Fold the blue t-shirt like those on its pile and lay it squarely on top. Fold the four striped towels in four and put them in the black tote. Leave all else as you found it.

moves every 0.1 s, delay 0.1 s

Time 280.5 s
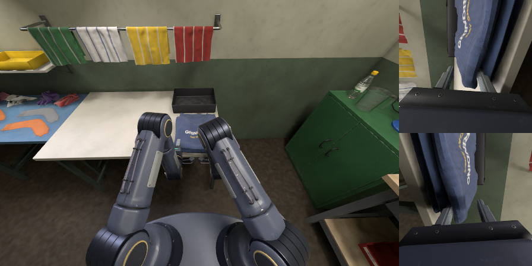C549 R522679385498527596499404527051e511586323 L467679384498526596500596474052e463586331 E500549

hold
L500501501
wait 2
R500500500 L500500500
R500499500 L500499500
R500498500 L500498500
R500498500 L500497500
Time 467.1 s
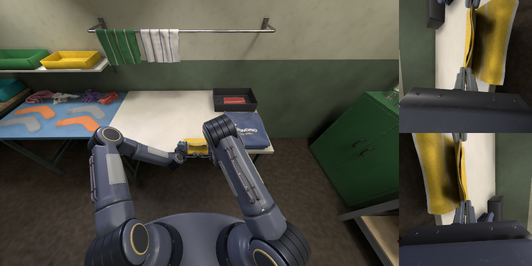C549 R513689388476546586499412547002e514587324 L480689388521546586501588453003e413607329 E500549

R501513485512500500500 L501513486512500500500e497538502
R501511486512500500500 L501511487512500500500
R501511488511500500500 L501510488511500501500
R501508491508500501500 L501508490508500501500
R501506493506500501500 L501506493506500500500
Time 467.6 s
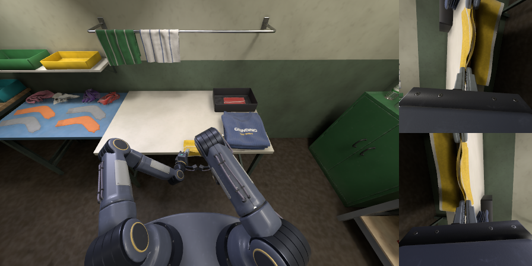C549 R513696382476528593499404529002e508603326 L481696381521528594500596471003e413624330 E500549

R501503496504500500500 L501503496
hold
R500499499 L500499499501500500500
hold
hold
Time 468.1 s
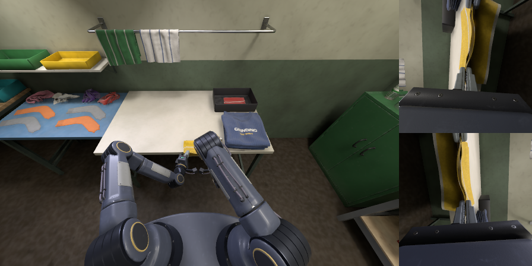C549 R513697381476525594499403526002e508606326 L480697380521525595501597474003e414626330 E500549

hold
hold
hold
R501500500 L501500500
hold
hold
R501499499
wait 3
R500495503497500500500 L500495503497500501500
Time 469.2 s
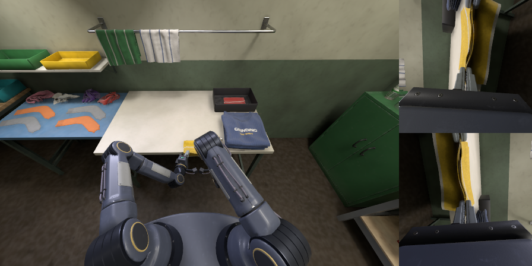C549 R514697381476525594499403526002e508607326 L481697381521525595501597474003e414626330 E500549

R500491507494500500500 L500491507494500501500
R500488510491500500500 L501488511491500500500
R500486513489500500500 L501486513489500500500e496469499
R500484515488500500500 L501484514488500500500e497467498
R500485514489500500500 L500484514488500500500
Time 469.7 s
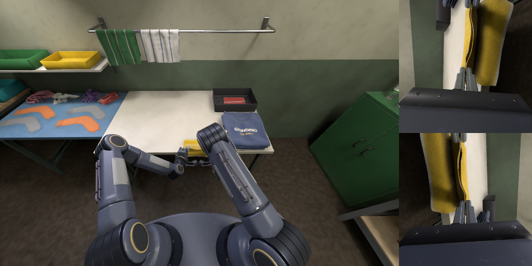C549 R513691387476540588499409542002e512591325 L481691387521541589500591458003e413612330 E500549

R500484515489500500500 L500484516489500500500
R500484516490500500500 L500485515490500500500
R501485516490500500500 L500485516490500500500
R501487516490500500500 L500486517490500500500
R501488518490500500500 L500488518490500500500
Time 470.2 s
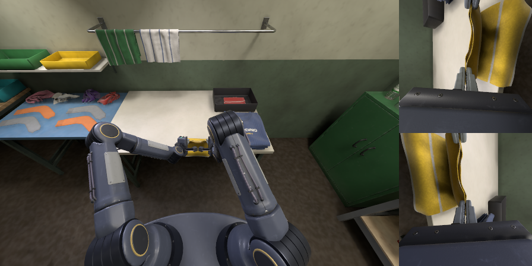C549 R513683396476557579499419558002e521577322 L480683396521557579501581441003e417594328 E500549

R500490519490500500500 L500490518490500500500
R500491519490500500500 L500491519490500500500
R500492520490500500500 L500492520490500500500e538470499
R500493520491500500500 L500494519490500500500e551471499
R500494520491500500500 L500494520491500500500e565474498
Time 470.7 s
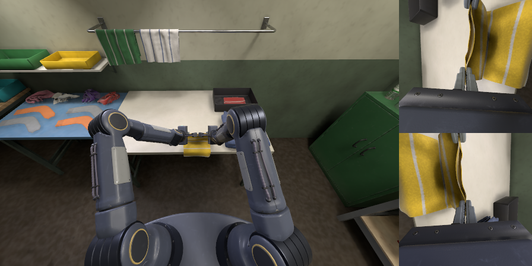C549 R513679408476570567499431572002e536573324 L480679407522571567501568427003e434579327 E500549

R500496519492500500500 L500495520492499500500
R501498519493500500500 L500496520493499500500
R500501519493499500500 L500498520494500500500
R499502521494500500500 L499501521494500500500
R500504522495500500500 L498505521494500501500
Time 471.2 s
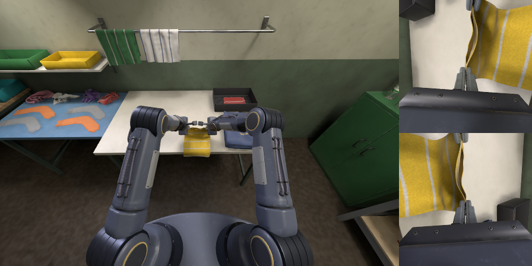C549 R512679419477579556499442581002e552582331 L480678419522579557501558419002e466579327 E500549

R499506521495500500500 L498507521495500501500
R500507518495500500500 L498508518496500500500
R499507515496500500500 L498507515496500500500
R499505511497500500500 L498506511497500500500
R500504508 L499505508498500500500
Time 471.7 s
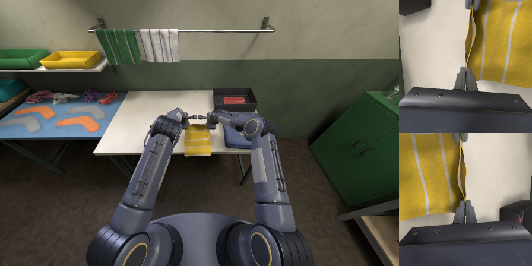C549 R512683429477584549499449586002e553597335 L480682429521584550501551414002e471593331 E500549

R500502504
R499500500500500500500 L499500500
hold
L500499499
R500499499
hold
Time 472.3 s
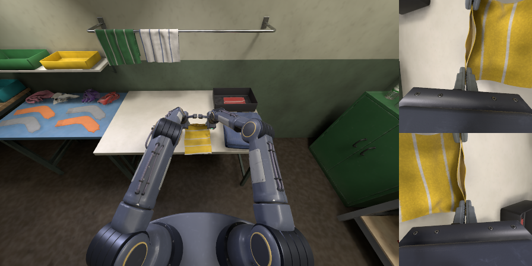C549 R512683430477584549499450586002e553599336 L480683430522584549501550414002e471595332 E500549

hold
L499499498
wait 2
L500499500
L500499501
R499499499501500500500 L499499502501499500500
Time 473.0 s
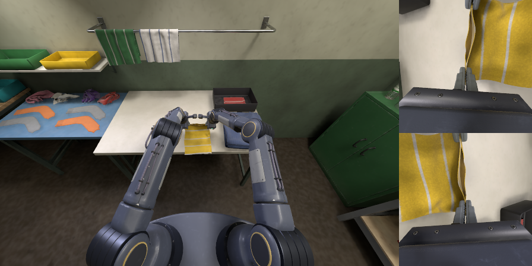C549 R512683430477584549499450586002e553599336 L480683430522584549501550414002e470596332 E500549

L499499502
hold
R500499498
hold
hold
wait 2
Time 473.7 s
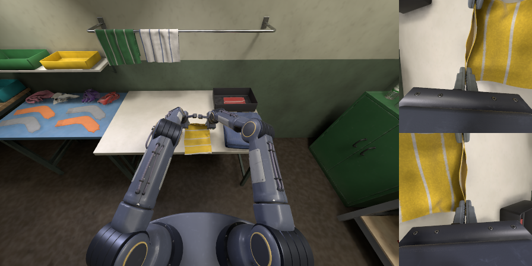C549 R512683430477584549499449586002e553599336 L479683431521584550502551414003e470596332 E500549

hold
R499499498
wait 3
R500497495501500500500 L500497495501500499500e503498499
R500495492502500500500 L500495491502500499500e503491497
R501492489503500500500 L500492488503500500500
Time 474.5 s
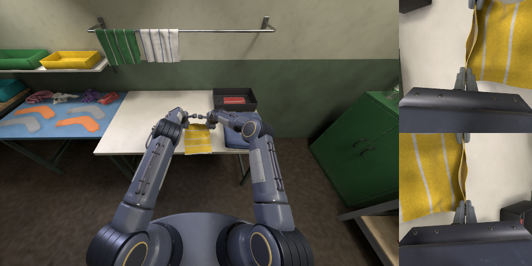C549 R512683429477583550499448585002e553596335 L479683430522583551502552414002e471594331 E500549

R501492487503500500500 L499492486503500500500
R500492486503500500500 L500493484503500500500
R500494485503500500500 L500494484503500500500
R500495485503500500500 L500495483503500500500
R500495485503500500500 L500496483503500500500
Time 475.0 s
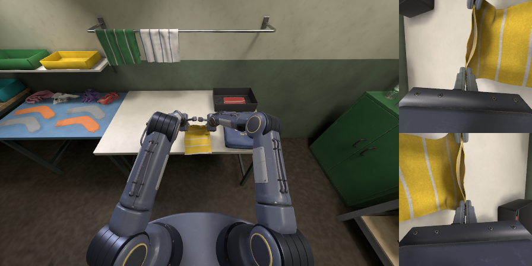C549 R512679422476580555499443582002e553585332 L480679423522580556502557418002e468582328 E500549

R500496484503500500500 L499497483504500500500
R500497484504500499500 L499498483504500500500
R499498484505499499500 L500499483504500500500
R499499484505500500500 L500500483504500500500
R500501484505500500500 L500502483505501500500
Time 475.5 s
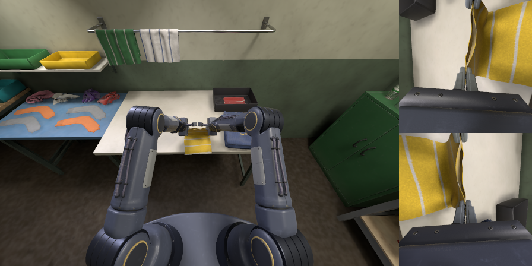C549 R512678414477576561498437578002e545576327 L480679414521576562502563422002e451575327 E500549

R500502485506500500500 L499502484506501500500e443514504
R500503485506500500500 L500501485507500500500e457515502
R501504484506500500500 L502502485507500499500e467516502
R501505485506500500500 L502504485506500499500e473518502
R500506486506500500500 L501506486506500500500
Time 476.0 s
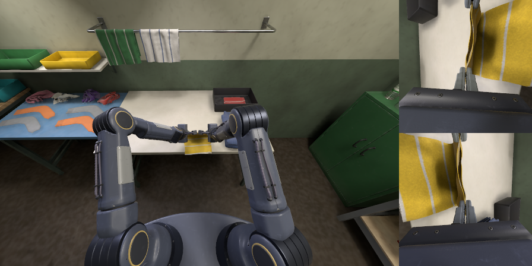C549 R513680407476569569498429571002e530574324 L480680406522568570501571430002e428583328 E500549

R501506485507500500500 L501507485506500500500
R501506485507500500500 L501506485506500500500
R500506486506500500500 L501506486507500500500
R501507486507500500500 L501507486507500500500
R501507486508500500500 L500507486507500500500
